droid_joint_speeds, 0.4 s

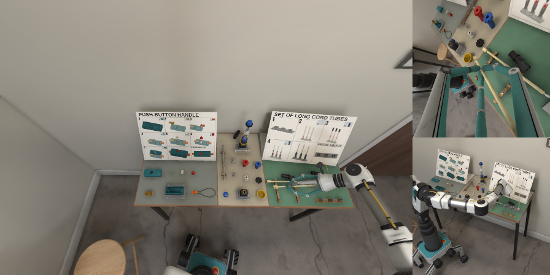R joints 96 66 -97 88 136 -76 81, 556 -282 78, -13 70 -70, 32 -64 -70, 5, tips 0 -9 198, 8 4 198, -6 3 198. Torso joints 261. Base. Camera 145 12 1012, 51 17 -84, 32 -95 -1

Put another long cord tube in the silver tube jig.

[0.00, 0.00, 0.00, 0.00, 0.00, 0.00, 0.00, 1.00, 0.000, 0.000, 0.000, 0.000, 0.000, 0.000, 0.000, 0.000, 0.000, 0.000, 0.000, 0.000, 0.000]
